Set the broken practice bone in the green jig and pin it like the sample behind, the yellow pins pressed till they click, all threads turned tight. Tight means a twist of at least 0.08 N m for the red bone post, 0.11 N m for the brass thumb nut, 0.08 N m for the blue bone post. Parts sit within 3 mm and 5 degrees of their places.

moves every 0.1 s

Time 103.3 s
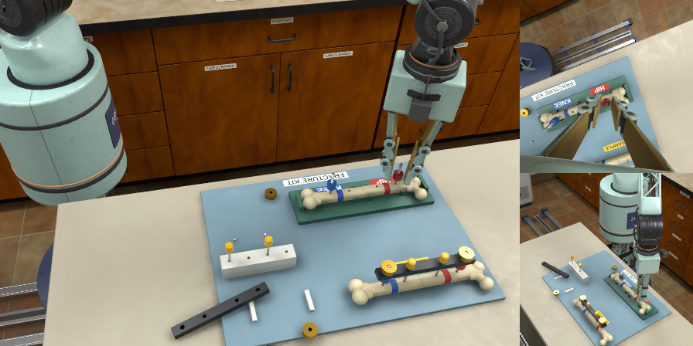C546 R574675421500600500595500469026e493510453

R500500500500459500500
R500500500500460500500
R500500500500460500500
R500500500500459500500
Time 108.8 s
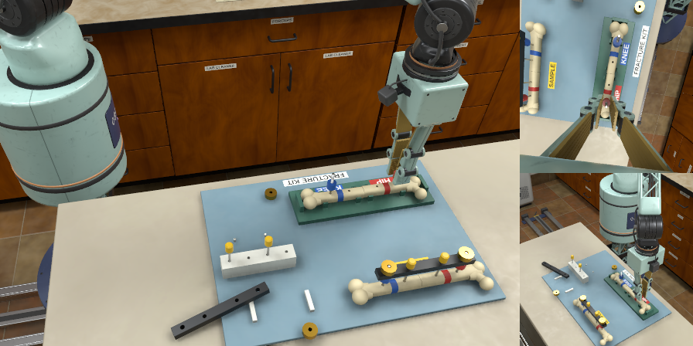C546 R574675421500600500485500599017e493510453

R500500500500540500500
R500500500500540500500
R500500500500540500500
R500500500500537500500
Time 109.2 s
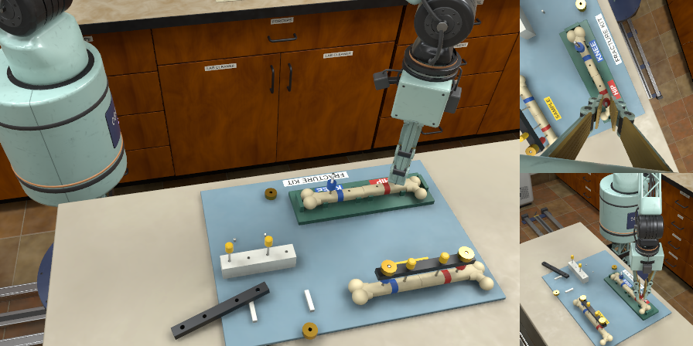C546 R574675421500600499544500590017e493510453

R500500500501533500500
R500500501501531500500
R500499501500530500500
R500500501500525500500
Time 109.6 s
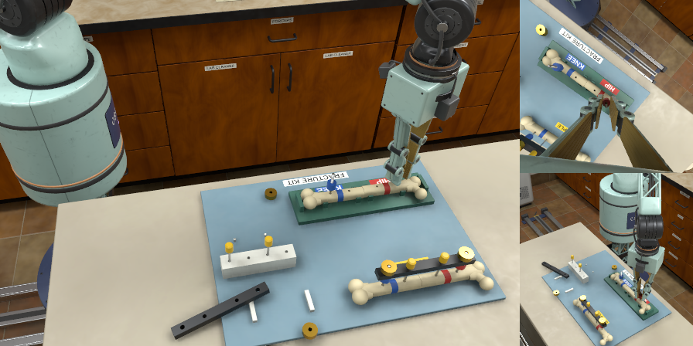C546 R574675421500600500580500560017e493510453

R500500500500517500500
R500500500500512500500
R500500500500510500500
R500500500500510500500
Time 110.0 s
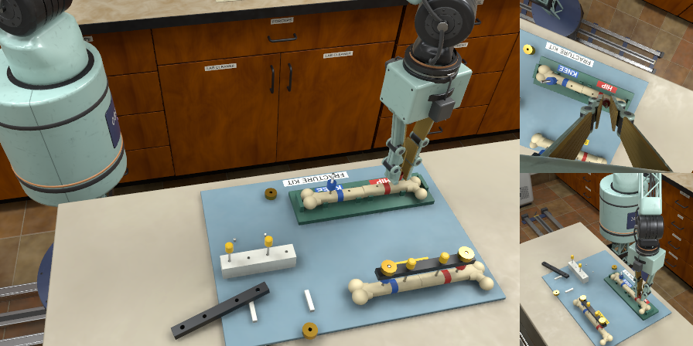C546 R574675421500600500590500543017e493510453

R500500499500510500500
R500500500500516500500
R500500500500524500500
R500500500500499500500
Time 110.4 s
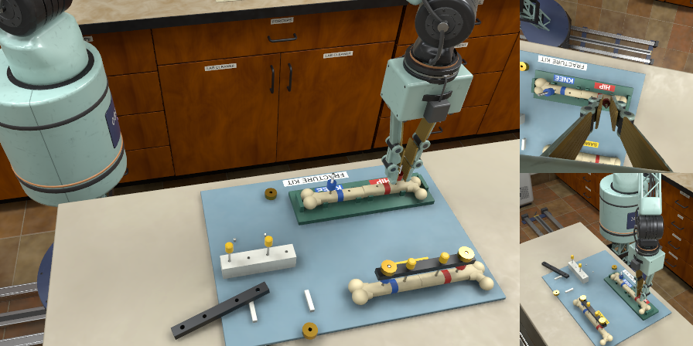C546 R574675421500600500598500519018e493510453

hold
hold
hold
hold
R500500500500512500500
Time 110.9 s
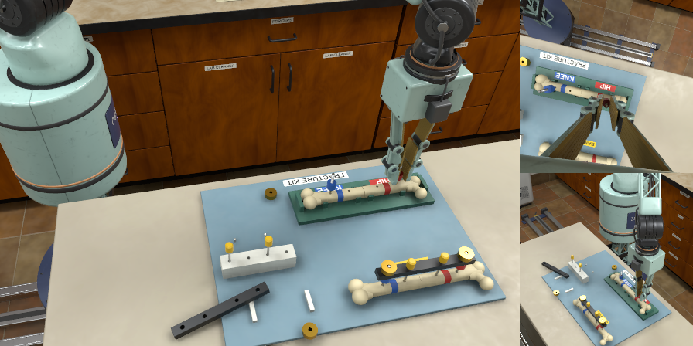C546 R574675421500600500596500529017e493510453

R500500500500524500500
R500500500500528500500
R500500499500529500500
R500500499500529500500
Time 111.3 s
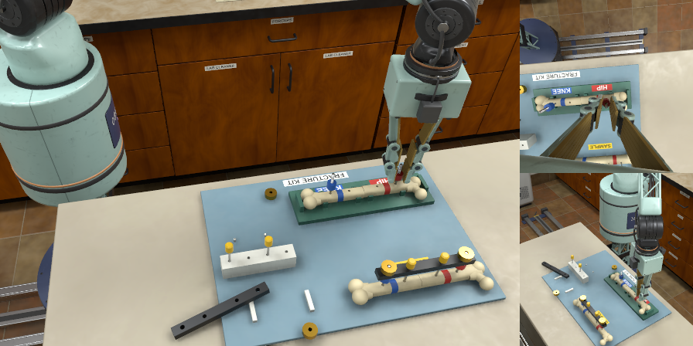C546 R574675421500600500600500492018e493510453

R500500500500529500500
R500500500500528500500
R500500500500526500512
R500500500500518500500
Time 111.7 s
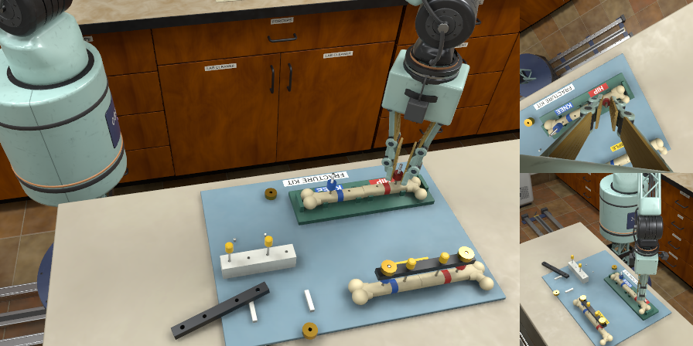C546 R574675421500600500588500453018e493510453

hold
hold
hold
hold
R500496500
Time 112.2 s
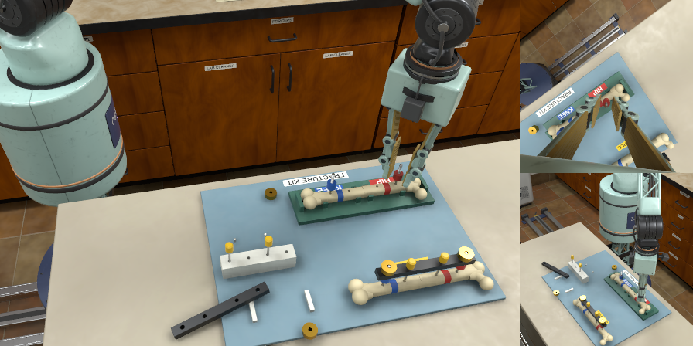C546 R574675421500600500585500447030e493510453

R500491500
R499483499
R497477498
R491476493500502500500
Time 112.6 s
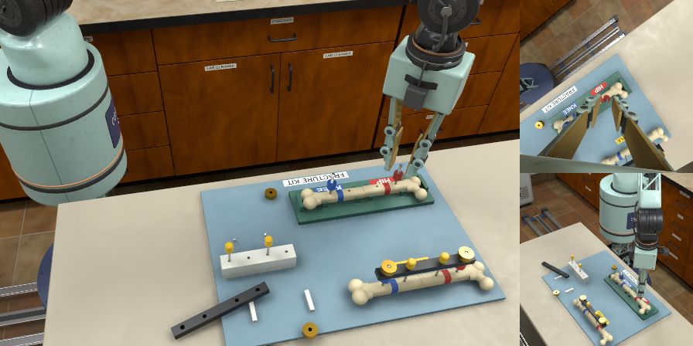C546 R573667421500600500585500447030e490507454

R483480487500503499500
R473488478501505499500
R465493472501506499500
R460498468501507499500
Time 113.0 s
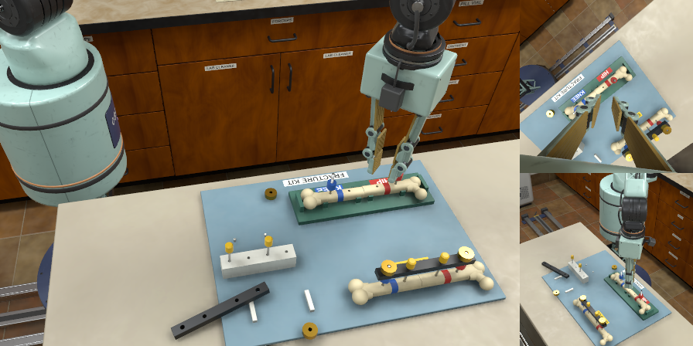C546 R561662411502600501580498441030e481500450

R458499468501507500503
R458499467501507500500
R459500467501507500500
R458500467501508500500
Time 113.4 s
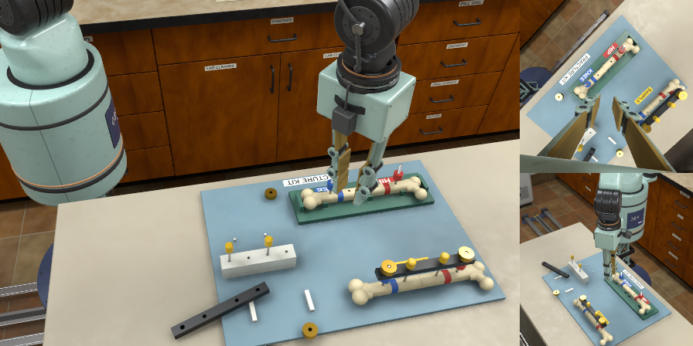C546 R542662397505600503574498432033e470495441

R458500467500508500500
R457500467500507500500
R458500467500507500500
R459500467500508500500
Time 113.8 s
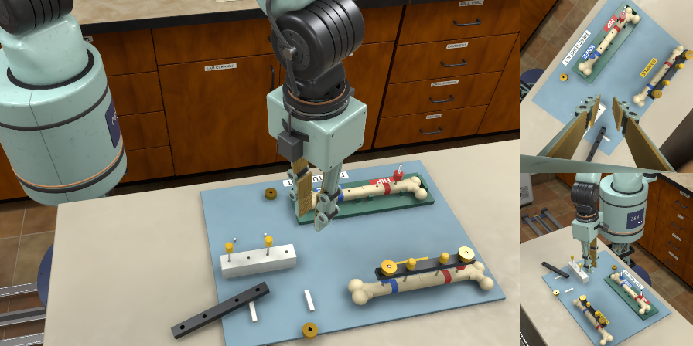C546 R526662384507600503566497425033e458492433

R458500468500508500500
R459502468499507500500
R459506467499507500500
R461512469500508500500
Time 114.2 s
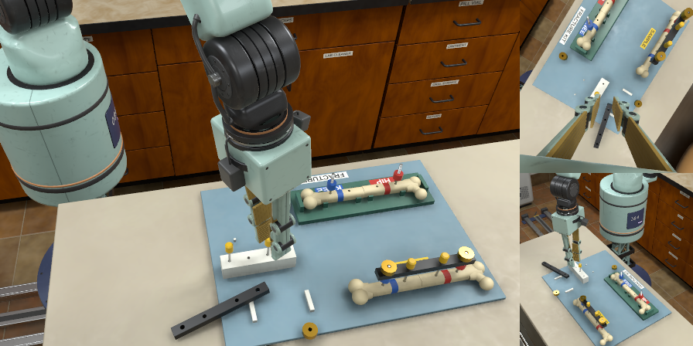C546 R506664369510599503556496417033e448490425

R462518470500508500500
R463525472499507500500
R466527474499507500500
R472526478499506500500
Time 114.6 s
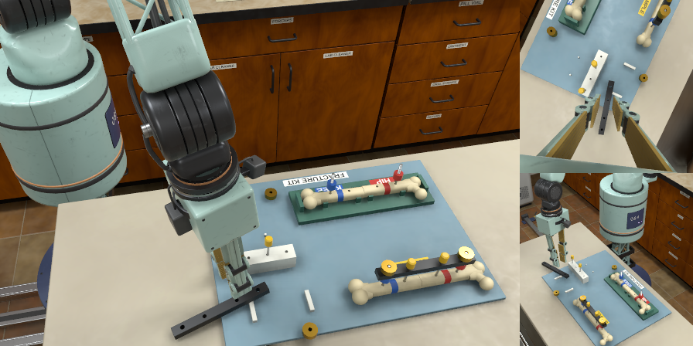C546 R493673358512599502548496412033e442494413

R478523483499505500500
R486516490499503500500
R493510495
R498505498
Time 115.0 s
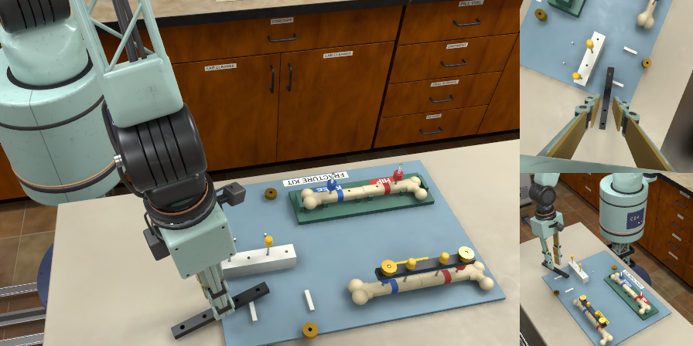C546 R486681353513599502544496410033e440498406

hold
hold
hold
R501504500
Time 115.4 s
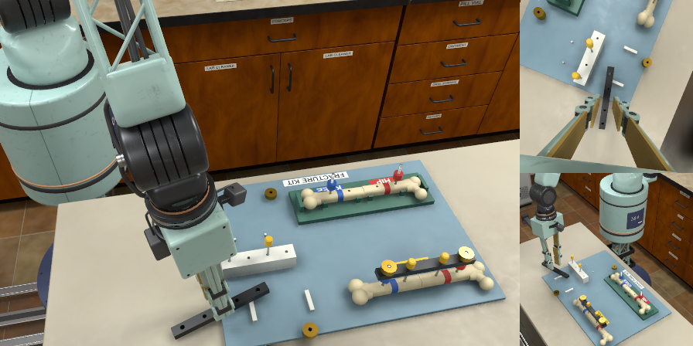C546 R486681353512599501544496410033e440498406

R501507500
R502512500501501501500
R502514500
R502513500
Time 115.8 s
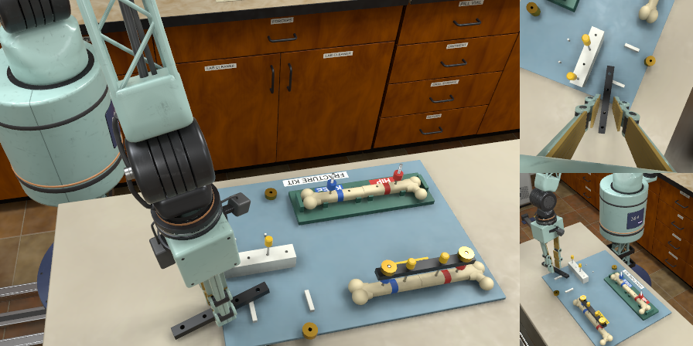C546 R487686353511599502543497410033e442501404

R501508501
R500503501
hold
hold
R500499500500500500477
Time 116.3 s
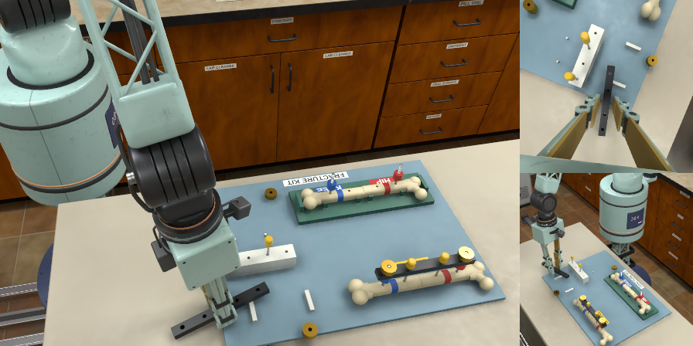C546 R487687353512599502543497410033e443503403

hold
hold
hold
hold
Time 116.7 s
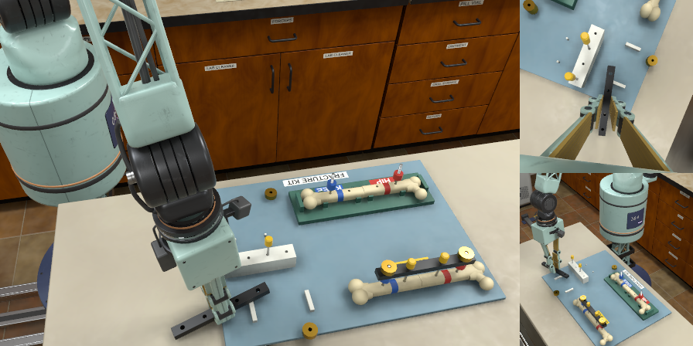C546 R487687353512599502543497410017e443502403

hold
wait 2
R500496500
R500490500
R503481504
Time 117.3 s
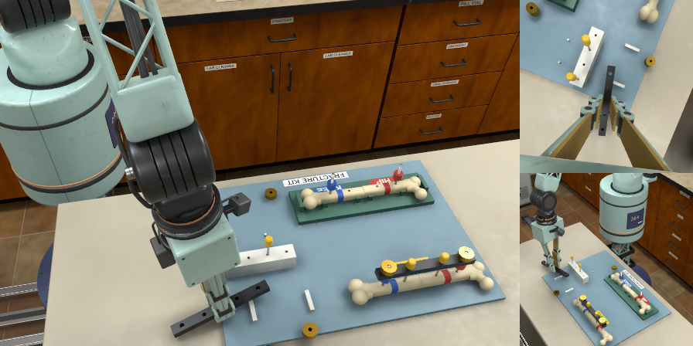C546 R487685353512599502543497410017e442501404

R509474508500501501500
R516468515500502501500
R522466520500503502500
R527466526500503502500
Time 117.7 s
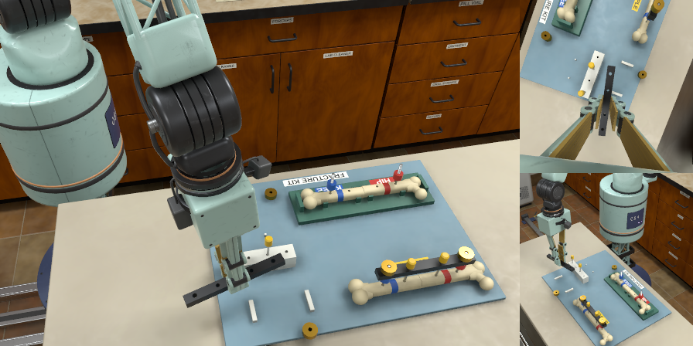C546 R493672359510599501540497409017e442494414

R531469529500503502500
R534477531501503502500
R536485533501504501500
R538493534501504501500
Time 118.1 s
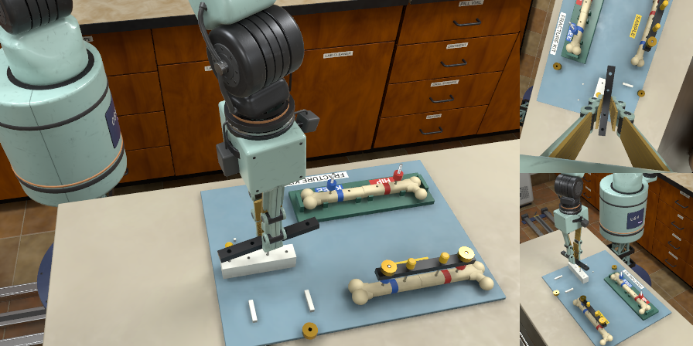C546 R507662372507600500536497407017e448488428

R539497537501504501500
R540500537501503501500
R540501538501503500500
R540500538501504500500
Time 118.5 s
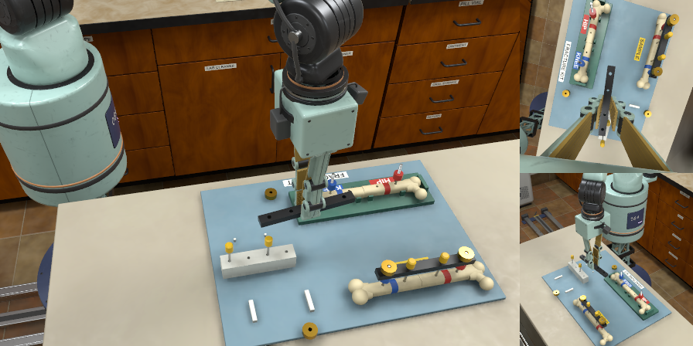C546 R524661388504600499530498405017e458489437

R540500537501504500500
R540500537501504501500
R540501537501504501500
R540501537501503500500
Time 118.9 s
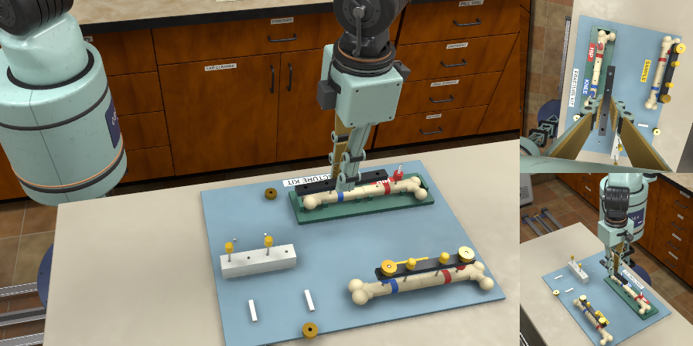C546 R544661406500600499523499403017e469493446

R537501535501503500500
R531503529501503500500
R524505522
R513505513502501499500
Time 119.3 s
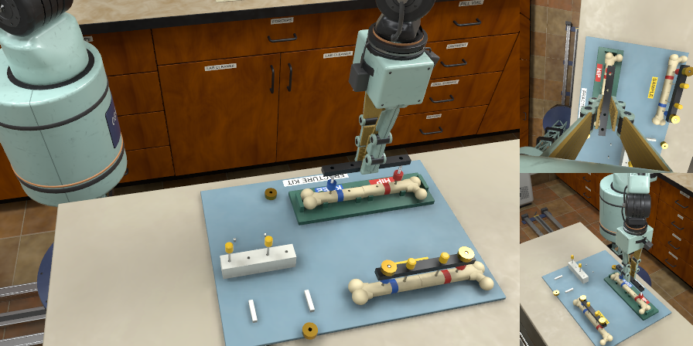C546 R556663417499600499520499402017e478497453

R506504505
hold
R500501500
hold
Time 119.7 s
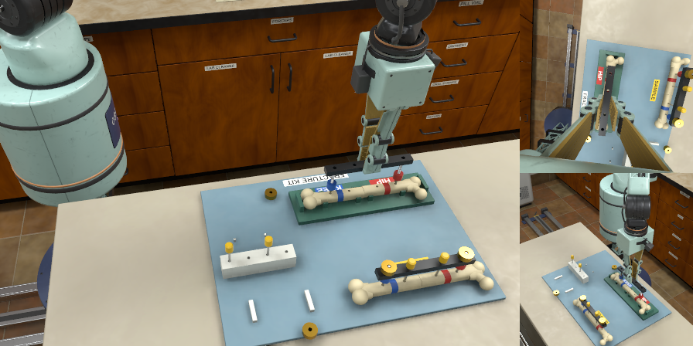C546 R557664418500600500520500402017e479497453

hold
hold
R500501500
R500502500
R500504500
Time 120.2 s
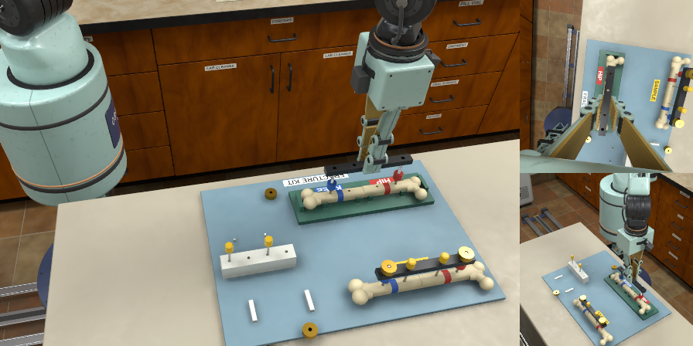C546 R557664418500600500520500402017e479498453

R500505500
R500505500
R500505500
R500505500
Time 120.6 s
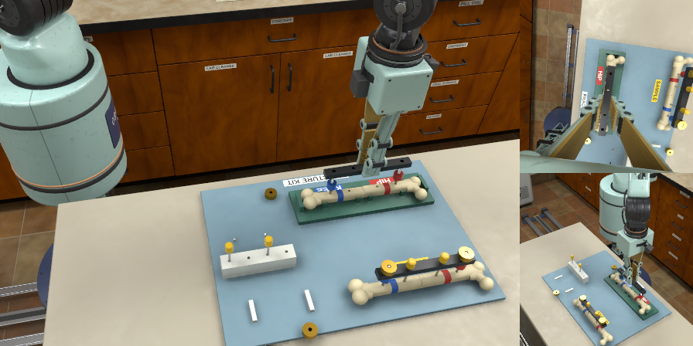C546 R557666418500600500520500402017e480499452

R500506499
R500505500
R500505500
R500505500
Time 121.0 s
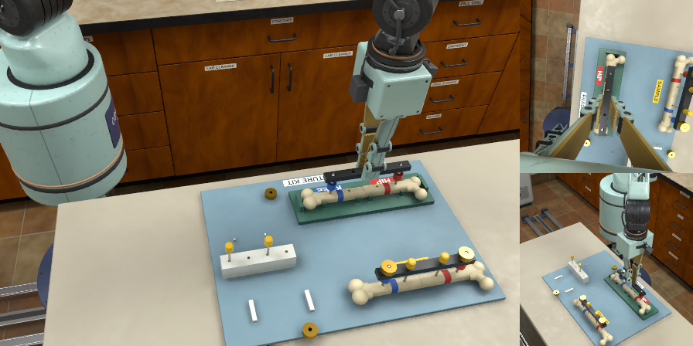C546 R557668418500600500520500402017e481500452

R500506500
R500506500
R500505500
hold
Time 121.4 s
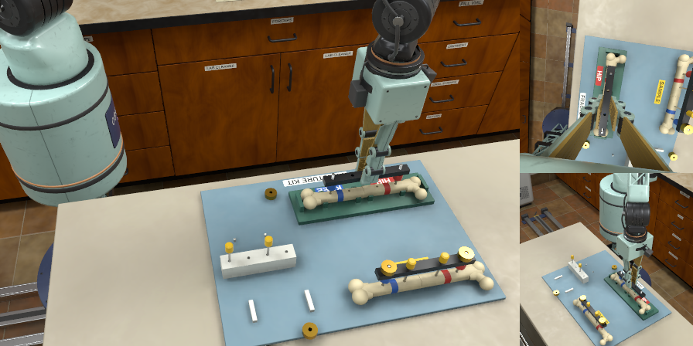C546 R557671418500600500520500402017e483501451

hold
R500500500
hold
R500500500500500500513
hold
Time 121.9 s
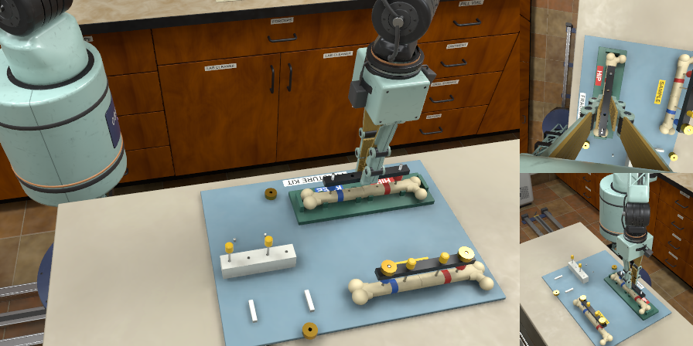C546 R557671418500600500520500402019e483501451

hold
hold
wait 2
R500496500
R499491500
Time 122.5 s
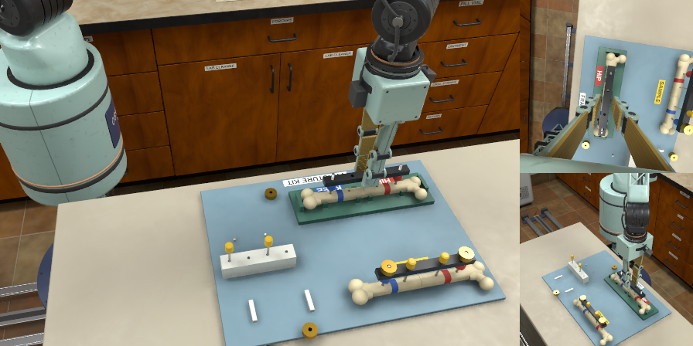C546 R557671418500600500520500402030e482501451

R496485501500495500500
R492483501500488500503
R486483501500479500500
R480485500500471500503
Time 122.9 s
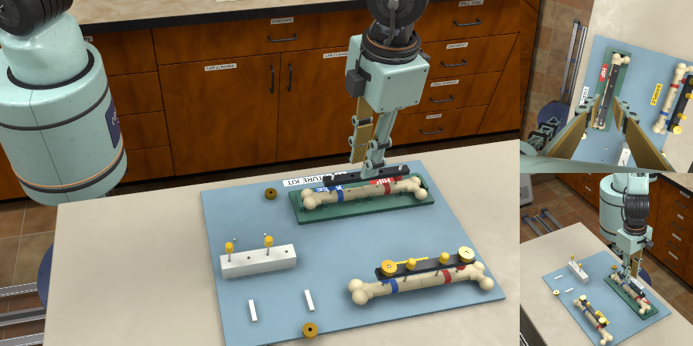C546 R553664418500600500537500407033e477496453

R476490500500466501500
R474493501500463501500
R474497501500461501500
R473498501500461501500
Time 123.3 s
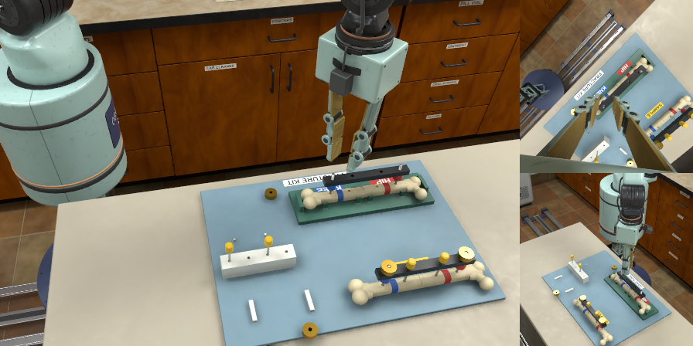C546 R544661418501600500575499434034e469490454

R473500501500461501500
R473500501500461501504
R472499501500461501500
R472500501500461501500
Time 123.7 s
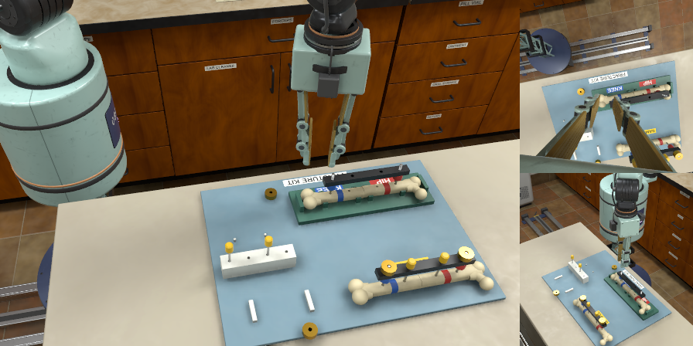C546 R532660419501600499599499487035e462485454

R474501501500462502500
R476504501500462502500
R478510501500461502500
R481515501500461501500
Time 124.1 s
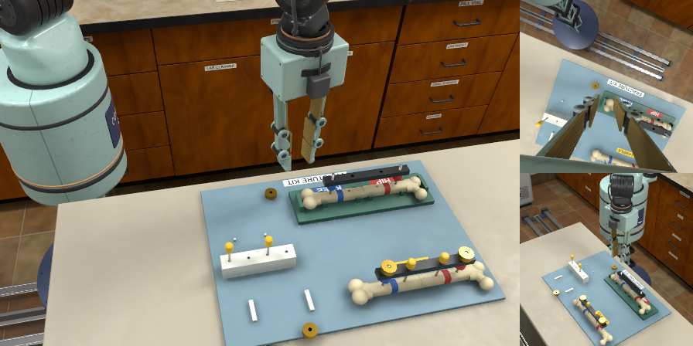C546 R520662419501600500587499550038e458483454

R484519501500461501500
R486523501500461501503
R487524501500462501500
R487524500500463501500
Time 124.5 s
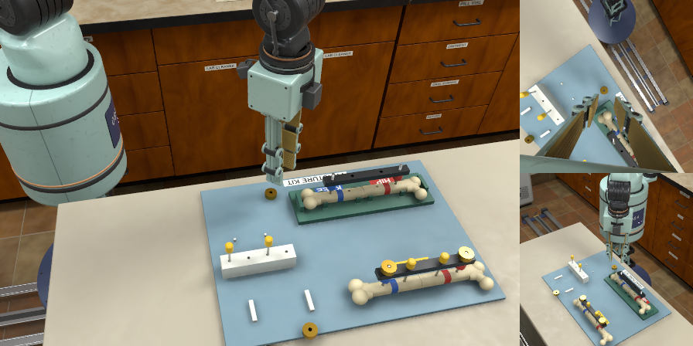C546 R514672420500600500545500589041e461486450

R489521500500468500500
R491519500500475500500
R494514500499485500500
R497509500499493500500
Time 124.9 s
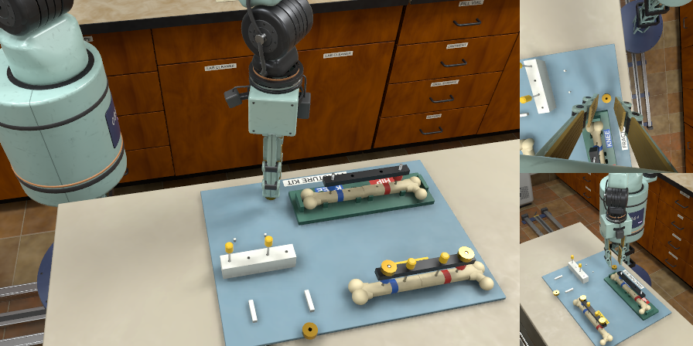C546 R510679420500600500510500599041e465490447

R499504501500497500500
hold
hold
hold
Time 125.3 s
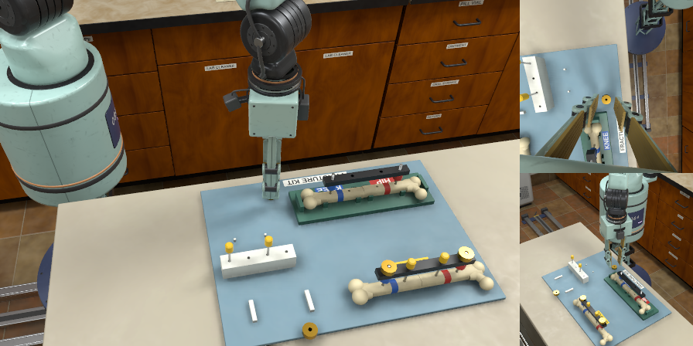C546 R510681420500600500506500600041e466490446

R500503500
R500506500
R500511499
R500513499
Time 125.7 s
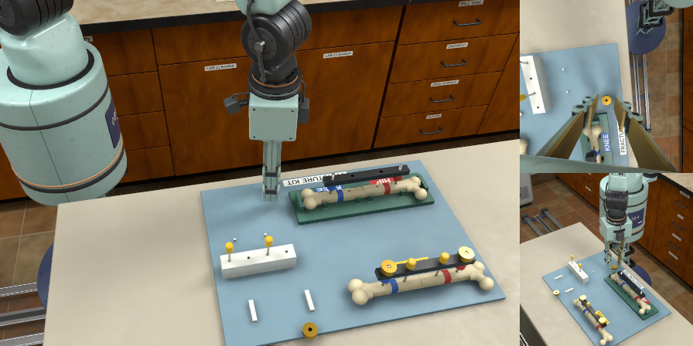C546 R510684420500600500506500600041e467492445

R500511500
R500507500
hold
hold
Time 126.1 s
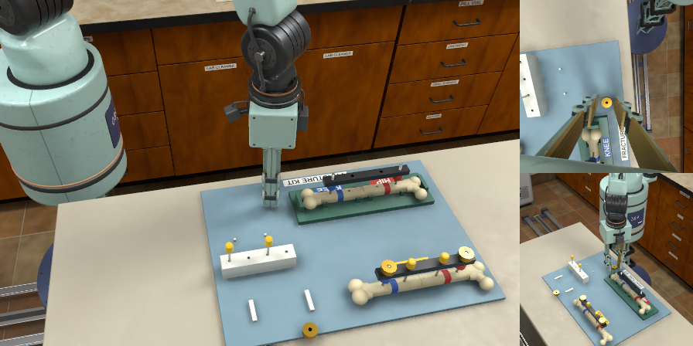C546 R510687420500600500506500600041e470494444

hold
R500500500500500500475
hold
hold
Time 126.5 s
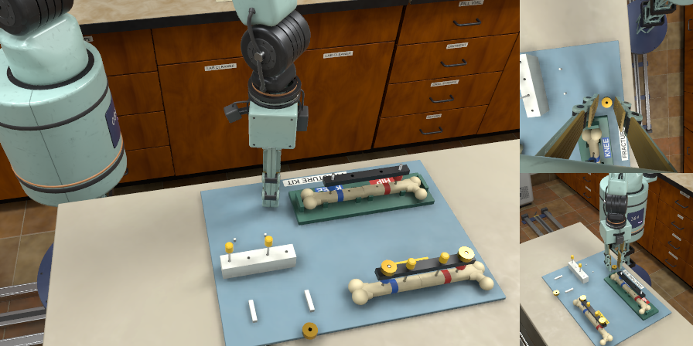C546 R510687420500600500506500600035e470494444

hold
hold
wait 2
R500500500500500500490
hold
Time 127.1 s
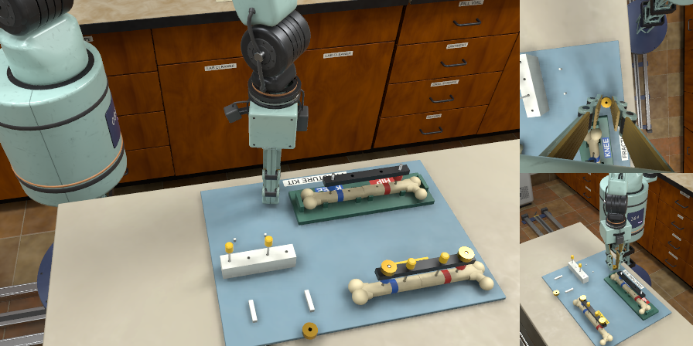C546 R510687420500600500506500600024e470494444

hold
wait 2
R500495500
R500489500
R502479500500495500500
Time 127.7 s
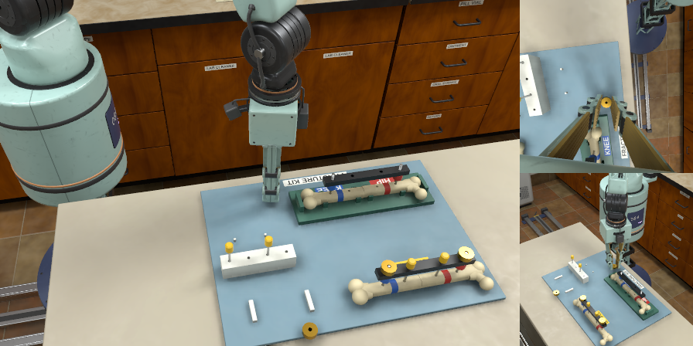C546 R510685420500600500506500600024e468493445

R506470499500489500500
R510461498500480501500
R515458497500472501500
R524462496500467501500
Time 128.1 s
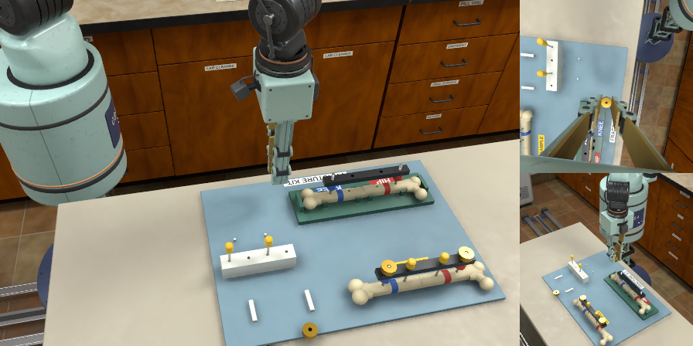C546 R514669419500600500478500598024e460485451

R533471494500464500500
R542484492500463500500
R546494492500465500500
R541502493500471499500
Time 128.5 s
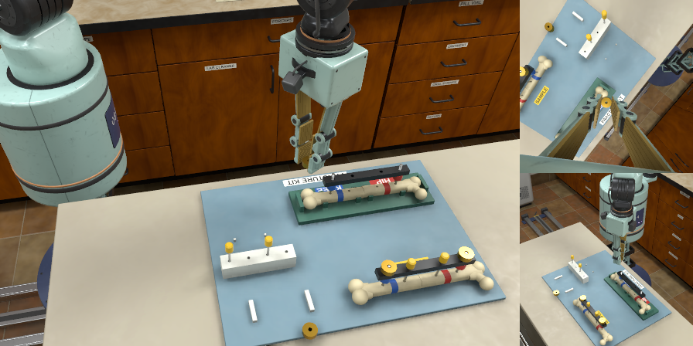C546 R530661416498600500432499573024e464487453

R532505494500478498500
R519506496500487498500
R509505498500494498500
R503503500
